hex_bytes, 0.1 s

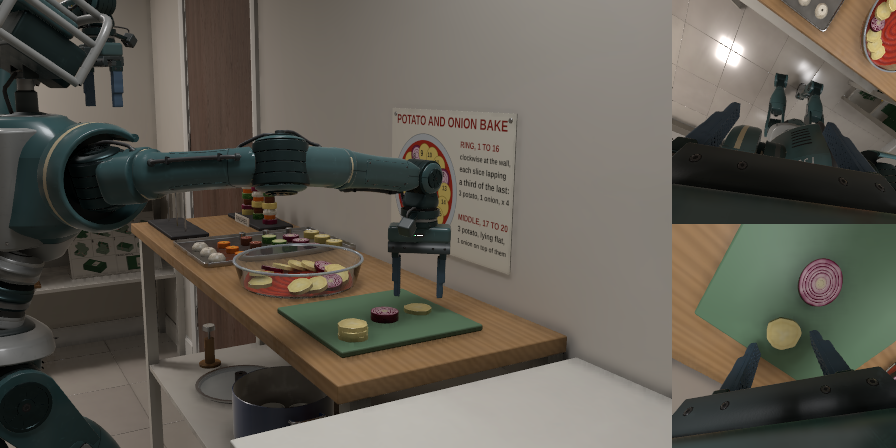R 150 368 1261, 0 100 0, -99 0 16, 66. L -503 31 1565, 0 100 0, 71 0 -70, 110. Base. Camera 420, 0 19 98, 100 0 0

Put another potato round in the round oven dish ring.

7FF7F985280280E7FF65F800800800800800800000800800800
